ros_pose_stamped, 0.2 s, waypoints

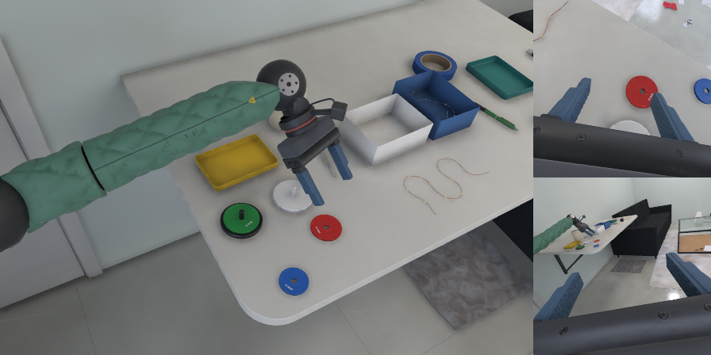R 582 -14 241, 44 90 -7, 90 -44 2, 110. L 744 999 64, 59 -34 -73, -50 -87 0, 79. Camera 707 441 686, -10 66 -75, 98 21 5
right_pose: {position: {x: 0.5819, y: -0.0135, z: 0.2412}, orientation: {x: -0.617, y: -0.394, z: -0.582, w: 0.354}}
right_gripper: {position: 0.1100}
left_pose: {position: {x: 0.7439, y: 0.9987, z: 0.0638}, orientation: {x: 0.899, y: -0.241, z: 0.353, w: 0.095}}
left_gripper: {position: 0.0790}

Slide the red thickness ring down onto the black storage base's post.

right_pose: {position: {x: 0.5817, y: -0.0136, z: 0.2412}, orientation: {x: -0.617, y: -0.394, z: -0.582, w: 0.354}}
left_pose: {position: {x: 0.7398, y: 0.9760, z: 0.0615}, orientation: {x: 0.899, y: -0.241, z: 0.354, w: 0.095}}
